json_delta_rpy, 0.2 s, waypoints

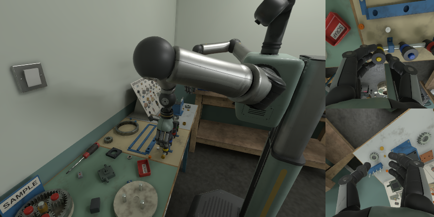R 471 -363 174, 0 -1 -100, 33 94 -1, 43, tips 0 -31 145, 23 28 146, 0 29 147, -23 29 146. L 396 228 80, 0 1 -100, 0 -100 -1, 28, tips 0 22 145, 23 -15 146, 0 -24 147, -23 -16 146. Base. Camera 120 790 553, 43 -80 -42, -88 -48 3

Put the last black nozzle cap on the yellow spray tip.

{"right": {"position": {"x": -0.1, "y": 0.1, "z": 0.1}, "thumb": {"thumb_x": 0.0, "thumb_y": 0.1, "thumb_z": 0.1}, "index": {"index_x": 0.0, "index_y": 1.0, "index_z": -0.1}, "middle": {"middle_x": 0.0, "middle_y": -0.3, "middle_z": -0.1}, "ring": {"ring_x": 0.0, "ring_y": -0.1, "ring_z": 0.1}}, "left": {"position": {"x": -2.1, "y": -0.9, "z": -0.6}, "rotation": {"roll": -0.6, "pitch": 0.4, "yaw": -26.0}, "grip": 0.11, "thumb": {"thumb_x": 0.0, "thumb_y": -6.2, "thumb_z": -1.8}, "index": {"index_x": 0.0, "index_y": 0.3, "index_z": -0.1}, "middle": {"middle_x": 0.0, "middle_y": 9.9, "middle_z": -2.2}, "ring": {"ring_x": 0.0, "ring_y": 0.4, "ring_z": -0.1}}, "base": {"forward": 0.0, "left": 0.1, "turn_left": 0.0}}
